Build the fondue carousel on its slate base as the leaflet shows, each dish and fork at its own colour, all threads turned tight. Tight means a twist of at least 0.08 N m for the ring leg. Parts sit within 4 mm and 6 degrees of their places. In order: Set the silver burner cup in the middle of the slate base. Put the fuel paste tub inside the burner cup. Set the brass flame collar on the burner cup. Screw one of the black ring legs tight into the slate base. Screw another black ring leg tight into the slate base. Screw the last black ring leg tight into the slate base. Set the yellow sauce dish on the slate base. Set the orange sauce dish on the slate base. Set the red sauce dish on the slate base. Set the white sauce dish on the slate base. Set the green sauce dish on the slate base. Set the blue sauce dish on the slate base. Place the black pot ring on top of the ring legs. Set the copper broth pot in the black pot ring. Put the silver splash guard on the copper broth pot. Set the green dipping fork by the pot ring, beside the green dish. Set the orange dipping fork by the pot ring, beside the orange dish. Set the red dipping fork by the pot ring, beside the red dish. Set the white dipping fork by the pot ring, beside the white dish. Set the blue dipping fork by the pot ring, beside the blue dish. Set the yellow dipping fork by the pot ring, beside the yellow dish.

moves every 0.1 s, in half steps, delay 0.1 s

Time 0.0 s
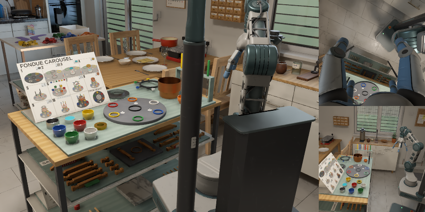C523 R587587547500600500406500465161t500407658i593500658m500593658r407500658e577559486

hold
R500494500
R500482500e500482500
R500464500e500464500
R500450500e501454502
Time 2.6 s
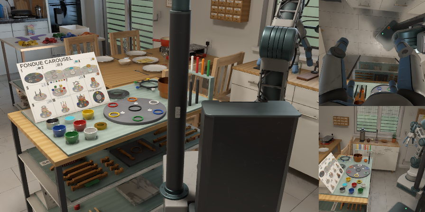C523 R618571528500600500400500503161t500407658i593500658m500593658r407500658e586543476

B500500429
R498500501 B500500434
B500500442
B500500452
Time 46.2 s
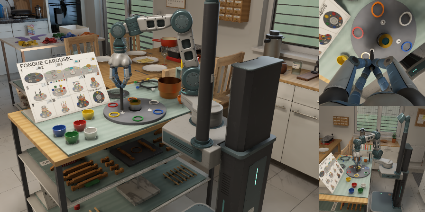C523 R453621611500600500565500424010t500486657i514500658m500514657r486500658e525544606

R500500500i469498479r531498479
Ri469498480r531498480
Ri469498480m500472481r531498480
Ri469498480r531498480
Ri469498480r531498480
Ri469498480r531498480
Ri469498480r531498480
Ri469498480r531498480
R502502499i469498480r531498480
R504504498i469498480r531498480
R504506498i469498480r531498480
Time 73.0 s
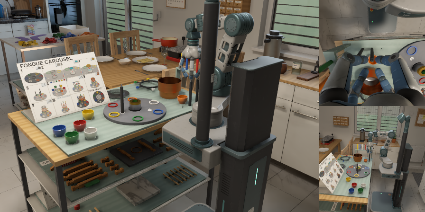C523 R543620646500600500401500511034t500474657i526500658m500526658r474500657e584545587

R501548497t500504500i494500500m500494500r505500500
R501544497
R500530500t500504500r505500500
R500514500t500504500i494500500m500494500r505500500
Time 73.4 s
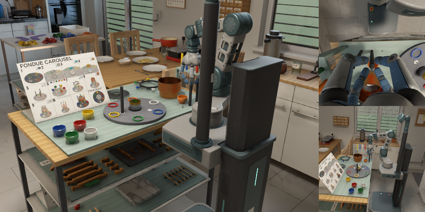C523 R543629646500600500401500512026t500477657i522500658m500522658r477500657e583545588

Rt500504500i494500500m500494500r505500500
Rt500504500i494500500m500494500r505500500
Rt500504500i494500500m500494500r505500500
Rt500504500i494500499m500494499r505500500
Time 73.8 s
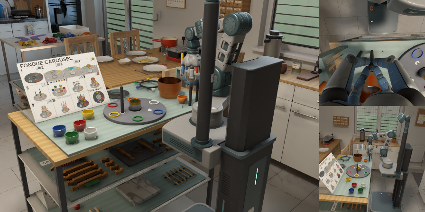C523 R543630646500600500401500511016t500481657i516500658m500516658r482500658e583545589

Rt500504500i499500499m500499499r500500499
Rt500503498i492500496m500492496r507500496
R500494500t500510494i481500489m500481489r518500490
R500480500t500516490i471500482m500471482r528500483
R488460499500496500500t500518489i470500480m500470480r529500481
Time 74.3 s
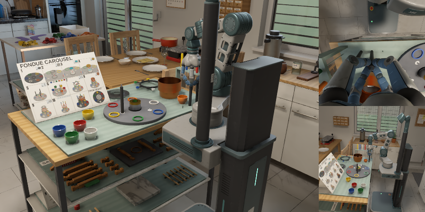C523 R543630646500600500401500512011t500484657i514500658m500514658r484500657e583545588

R470444497499488498500t500517490
R443438497499466498500
R414448497500436500500r528500482
R396468497500414500500
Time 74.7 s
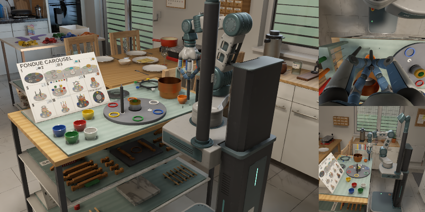C523 R538619645500600500400500501010t500485656i513500657m500513657r485500657e582545590

R388490499500404500500
R387506502500400500500
R387514502500398500500
R389514501500398500500
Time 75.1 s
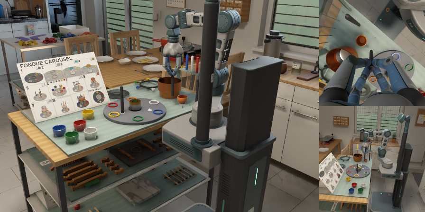C523 R515616645501600500421501439010t500485656i513500657m500513657r485500657e572543601

R388506499499398503500
R387498497499400503500
R389490496501400502500
R395492494501410502500
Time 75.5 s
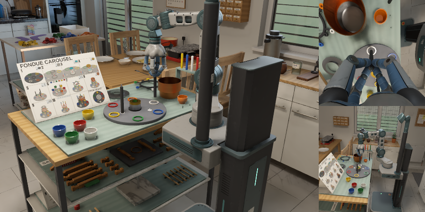C523 R492617645501600500482500402010t500485656i513500657m500513657r485500657e554543610

R403500492501430502500
R426512494501454502500
R454524496501476502500
R479526499
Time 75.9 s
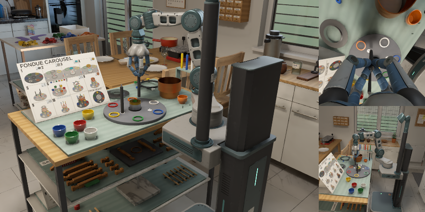C523 R472617643501600500533500406010t500485656i513500657m500513657r485500657e538545614

R494520501501498502500
R500510500
hold
hold
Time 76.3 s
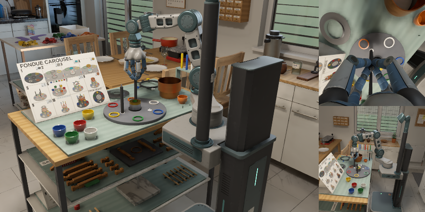C523 R469622643500600500537500407010t500485656i513500657m500513657r485500657e535545615

R500500500
hold
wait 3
R501500497
R502502495
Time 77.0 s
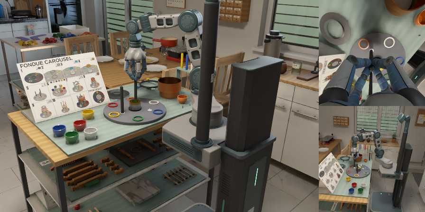C523 R469622643500600500537501407010t500485656i513500657m500513657r485500657e535545615

R503506496
R502508499
R500510500
R498510501
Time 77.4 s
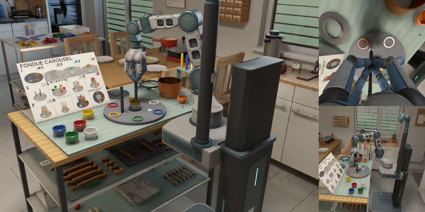C523 R470623642500600500537500407010t500485656i513500657m500513657r485500657e535545615

R497510504
R498510505
hold
hold
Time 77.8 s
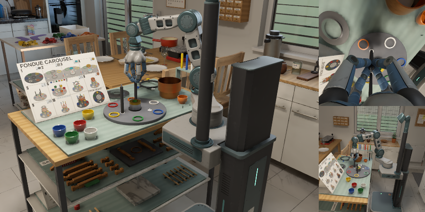C523 R469625643500600500537500407010t500485656i513500657m500513657r485500657e535546615

hold
R500500500500550500500
R499500498500600500500e499504503
R497500499500622500500
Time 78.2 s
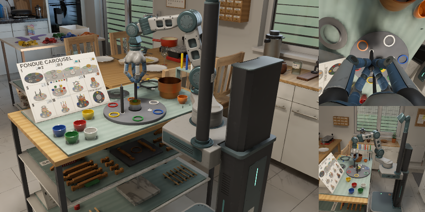C523 R469625643500600500515500401010t500485656i513500657m500513657r485500657e534545615

R500500500500624500500
R497500499500626500500
R497500499500626500500
R498500501500626500500
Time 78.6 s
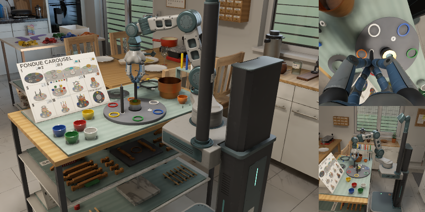C523 R469625643500600500433500426010t500485656i513500657m500513657r485500657e534546615

R498500501500624500500
R498500501500624500500
R500500500500626500500
R500500500499626498500
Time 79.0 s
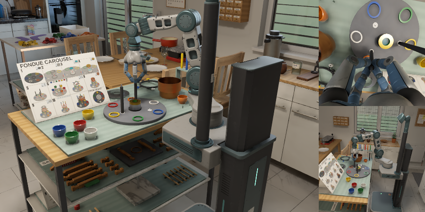C523 R468626643500600500400500506010t500485656i513500657m500513657r485500657e533545614

R501500502499626498500e496500502
R501500502500624500500
R501500502500624500500t500516491i471501480r528501482
R500500500500626500500
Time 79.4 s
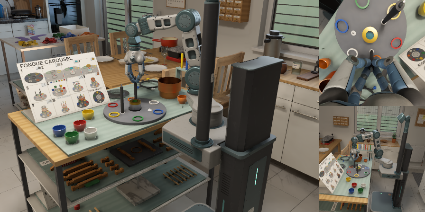C523 R468626643500600500442500582010t500485656i513500657m500513657r485500657e532545614

R500500500500626500500
R502500499500626500500
R502500499500626500500
R502500499500624500500e500498496
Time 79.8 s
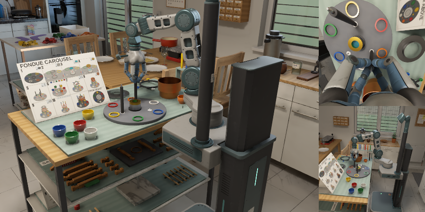C523 R469626644500600500528500596010t500485656i513500657m500513657r485500657e532544612

R502500499500624500500
R502500499500626500500
R499500498500626500500t500512494i477501486m500477486r522501488
R502500499500626500500t500504498i492500496m500492496r508500496
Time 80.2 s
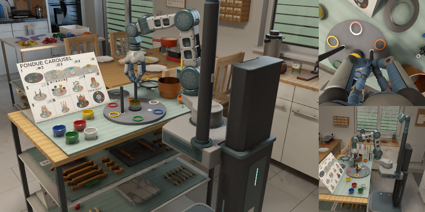C523 R469626644500600500593500538010t500485656i513500657m500513657r485500657e531543611

R502500499500618500500t500499500i501500500m500501500r499500500
R499500498500576500500t500497500i503500500m500503500r497500500
R500500500500530500500t500496500i504500500m500504500r496500500
R500502500
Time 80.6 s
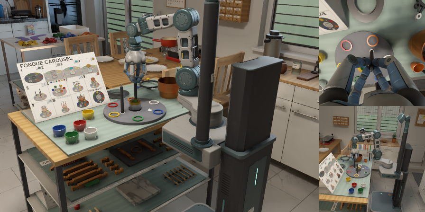C523 R469626643500600500596500472015t500482656i516500658m500516658r482500657e530543608

Rt500499500
Ri504500500m500504500
R500498500500472500500t500500501r499500500
R500498500500426500500t500499501r499500500e509502514
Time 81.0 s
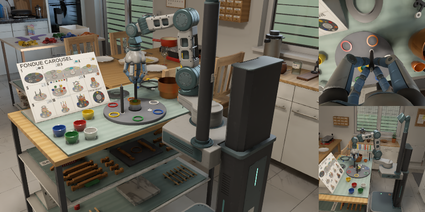C523 R469626643500600500596500473020t500480656i519500658m500519658r480500657e530543608

R498500501500390500500
R499500503500376500500t500499500m500501500r499500500
R498500501501374502500
R499500498500374500500
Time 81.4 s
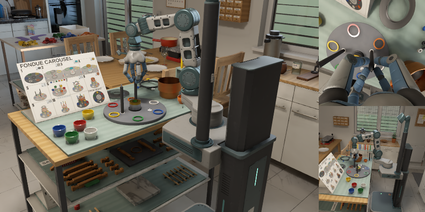C523 R469626644500600500588500548023t500479657i521500658m500521658r479500657e531543611

R502500499500376500500
R500500500500376500500
R500500500498374501500
R500500500500374500500
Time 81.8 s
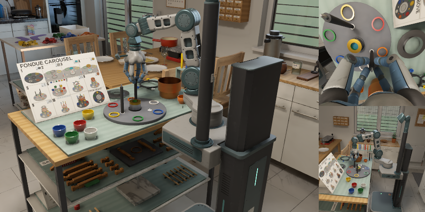C523 R469626643500600500518500598024t500479657i521500658m500521658r479500657e532544612

R500500500500374500500
R499500498500374500500
R500500500500376500500
R500500500500376500500
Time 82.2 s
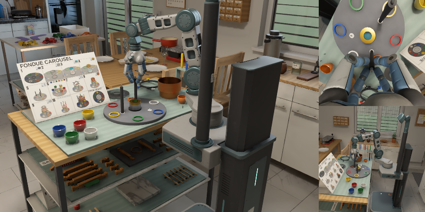C523 R469626643500600500434500575024t500479657i521500658m500521658r479500657e533544613

R500500500500374500500
R500500500500374500500
R500500500502374499500
R500500500502374499500e504506507
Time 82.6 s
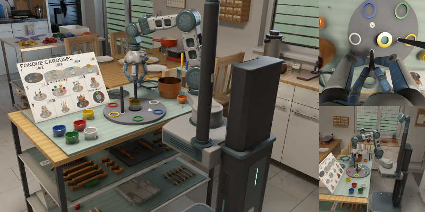C523 R469626643500600500400500495024t500479657i521500658m500521658r479500657e533545614

R500500500500376500500
R502500499500376500500
R500500500500374500500t500504500i494500500m500494500r505500500
R499500498500374500500
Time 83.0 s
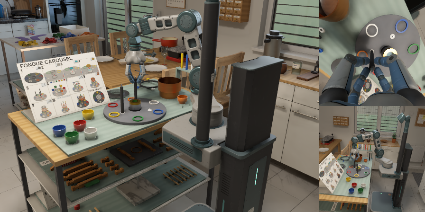C523 R469626643500600500441500419024t500479657i521500658m500521658r479500657e534546615

R500500500500402500500t500505500
R501498502500450500500t500505500i494500500m500494500r505500500
Rt500505500i494500500m500494500r505500500
R500500500t500501500i497500499m500497499r502500500
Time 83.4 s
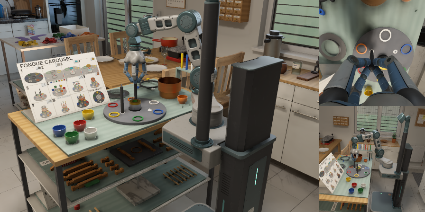C523 R469626643500600500493500400013t500484658i516500659m500516658r483500658e534546616

Rt500507495i487500492m500487492r512500493
R500502500500508500500t500515490i476500484m500476484r523500485
R500500500500550500500t500519488i470500479m500470479r529500480
R500498500500594500500i471500481m500472481r527500482
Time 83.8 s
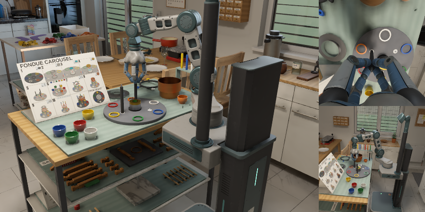C523 R469626643500600500488500401010t500485656i514500657m500514657r485500657e534546616

R500498500500620500500
R500498500502626499500
R500498500502626499500r527500482
R500498500500626500500e500502500
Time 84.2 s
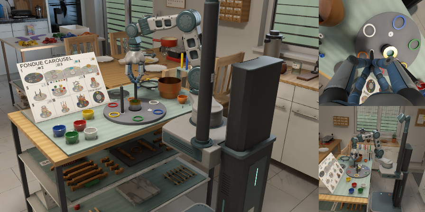C523 R469626643500600500418501443010t500485656i514500657m500514657r485500657e533545615

R500498500500626500500
R500498500500624500500
R500498500500624500500
R502498499500626500500
